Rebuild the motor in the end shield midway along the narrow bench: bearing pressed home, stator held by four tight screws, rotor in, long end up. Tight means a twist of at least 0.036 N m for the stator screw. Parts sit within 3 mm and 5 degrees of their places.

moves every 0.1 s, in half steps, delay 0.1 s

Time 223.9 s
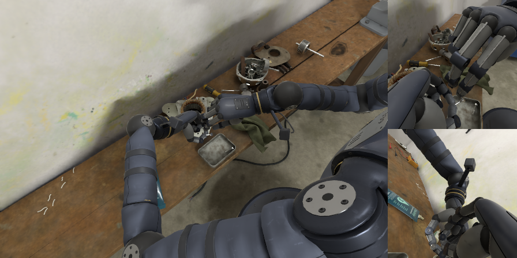C558 R507665353443582505419445481018t515530624i524563626m507563625r490540566l478539559e624668379 L503678352567571480471500404000t518460606i519447608m506455565r489458557l478459552e475638262

L490488502481472482500
L490488502483470481500
L492490501484472483500
L496494500489484489500
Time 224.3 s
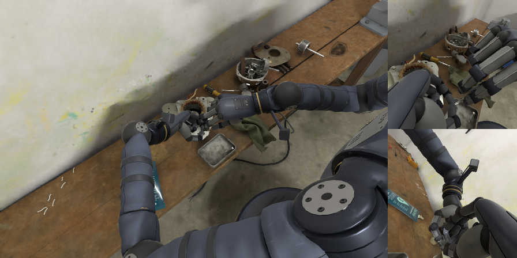C558 R507665353443582505419445481018t515530624i524563626m507563625r490540566l478539559e624668379 L502675353580559487491490401000t518460606i519447608m506455565r489458557l478459552e475637258

hold
hold
hold
R502506504493494509500
R502510506487490516500
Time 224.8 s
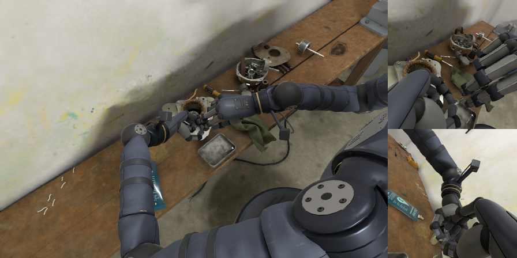C558 R506665352442582504419444481018t515530624i524563626m507563625r490540566l478539559e625668380 L502675353581557487493488401000t518460606i519447608m506455565r489458557l478459552e475637258

R502514510486490517500
R499516509487490514500
R495514504491494510500
R493510499
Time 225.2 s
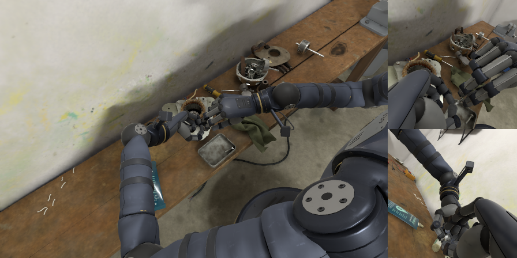C558 R506668354434574492428433481018t515530624i524563626m507563625r490540566l478539559e630666384 L502675353581557487493488401000t518460606i519447608m506455565r489458557l478459552e475637258

R495506498
hold
hold
hold
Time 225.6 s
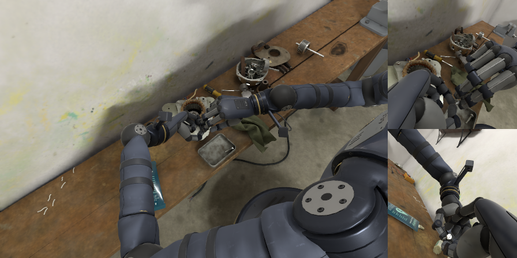C558 R505669354433574492428433482018t515530624i524563626m507563625r490540566l478539559e630666384 L502675353581557487493488401000t518460606i519447608m506455565r489458557l478459552e475637258

Rt500505500i500494500m500495500
hold
Ri500494499m500495500
Rt500504500i500493499m500495500
Rm500495500
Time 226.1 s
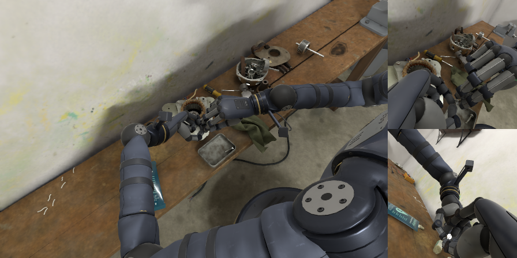C558 R505669354433574492428433482007t515535624i524557625m507558625r490540566l478539559e630666384 L502675353581557487493488401000t518460606i519447608m506455565r489458557l478459552e475637258

Rt500504500i500496500m500495500
Rt500501500i500501500m500499500
Rr500500499
Rl501500499
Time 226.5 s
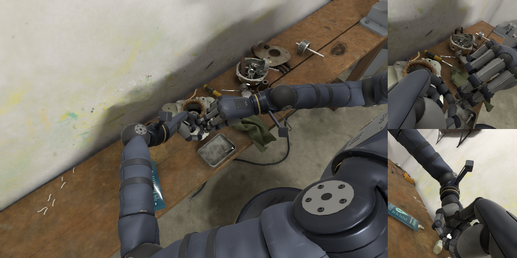C558 R505668354433574492428433482003t515536625i524554625m507555626r490540566l478539559e630666384 L502675353581557487493488401000t518460606i519447608m506455565r489458557l478459552e475637258

Rr500500498
hold
hold
Lt500498500i500502499
Lt500500499i500501500
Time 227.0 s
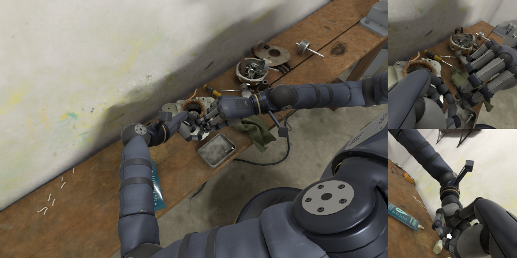C558 R505668354433574492428433482004t516536625i524555625m507555626r490540564l479539558e630666384 L502675353581557487493488401000t518460606i519447608m506455565r489458557l478459552e475637258

Lt500502500i500498500
Lt500503500i500497500
Lt500504501i499495500
Lt500507501i499492500m500501503r500500502l500500502
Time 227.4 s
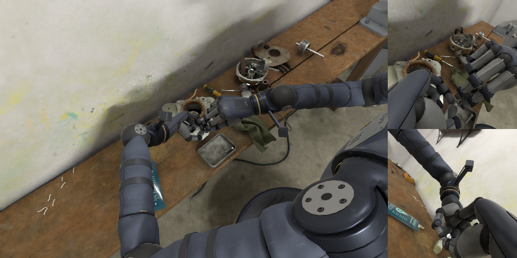C558 R505669354433574492428433482004t516536625i524555625m507555626r490540564l479539558e630666384 L502675353581557487493488401000t518463606i519444608m506455565r489458557l478459552e475637258

Lt500505501m500501505r500500504
Lt500503500m500501507r500501503l501502503
Lm500500506r500500502l501502503
Lt500501499r500500502l500500503
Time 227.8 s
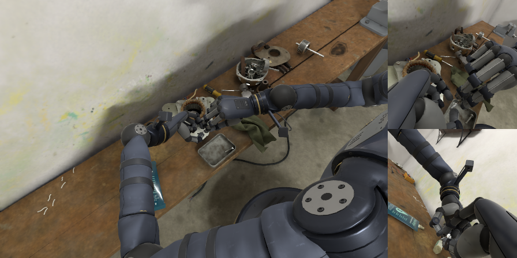C558 R505669354433574492428433482004t516536625i524555625m507555626r490540564l479539558e630666384 L502675353581557487493488401006t518468607i518437608m507457572r490459561l479460556e475637258

Lr500500502l500500503
Lm500500501r500500502
Lr500500502
Lr500500502l501500501
hold
R507494501 L496496502r500501501
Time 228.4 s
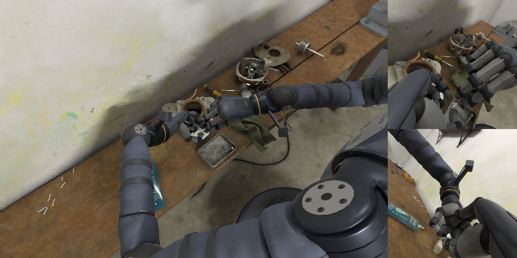C558 R505669354433574492428433482004t516536625i524555625m507555626r490540564l479539558e630666384 L502675353581557487493488401007t518469606i518437608m507456574r490459565l479460559e475637258

R518482501 L490492502
R514476507499502494500 L480486500501500502500r500501501
R497480514499508483500 L473484492504500505500
R476488521498514475500 L463486479509500511500
